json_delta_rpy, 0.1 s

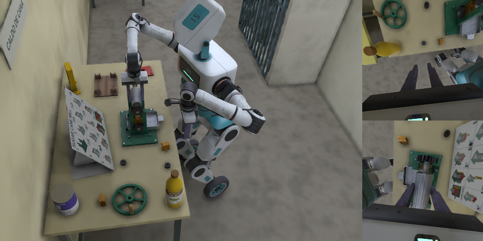R 438 -47 1018, 0 0 -100, 93 -36 0, 53. L 360 330 1085, 0 0 -100, -35 -94 0, 32. Base. Camera 919 1160 2251, -36 -57 -73, -86 50 4

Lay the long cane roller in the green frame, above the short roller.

{"right": {"position": {"x": -0.2, "y": -0.2, "z": -12.6}, "grip": 0.36}}
